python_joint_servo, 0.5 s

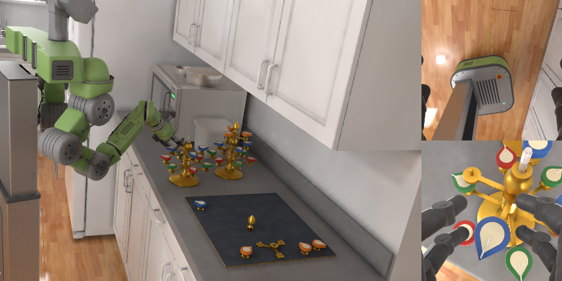R joints -22 -48 90 83 22 -95 126, 518 -47 168, 70 16 -70, 23 -97 0, 45, tips 18 -31 146, 18 31 147, -18 33 147, -18 -33 147. L joints 76 -40 91 60 122 145 -146, 163 533 35, 0 0 -100, 98 -21 0, 126, tips 18 74 147, 18 -74 147, -18 -74 147, -18 74 147. Torso joints 748. Base. Camera -496 -1610 893, 57 74 -35, 81 -57 13
right.servo_j([-0.393, -0.846, 1.570, 1.450, 0.380, -1.655, 2.202])
right.gripper.move(0.045)
right.move_thumb(0.018, -0.031, 0.146)
right.move_index(0.018, 0.031, 0.147)
right.move_middle(-0.018, 0.033, 0.147)
right.move_ring(-0.018, -0.033, 0.147)
left.servo_j([1.329, -0.690, 1.593, 1.042, 2.132, 2.533, -2.547])
left.gripper.move(0.126)
left.move_thumb(0.018, 0.074, 0.147)
left.move_index(0.018, -0.074, 0.147)
left.move_middle(-0.018, -0.074, 0.147)
left.move_ring(-0.018, 0.074, 0.147)
torso.move(0.748)
base.move(0.000, 0.000, 0.000)

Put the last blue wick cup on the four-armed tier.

right.servo_j([-0.187, -0.773, 1.690, 1.377, 0.762, -1.958, 2.059])
right.gripper.move(0.046)
right.move_middle(-0.018, 0.032, 0.147)
right.move_ring(-0.018, -0.032, 0.147)
left.servo_j([1.328, -0.691, 1.594, 1.042, 2.132, 2.533, -2.547])
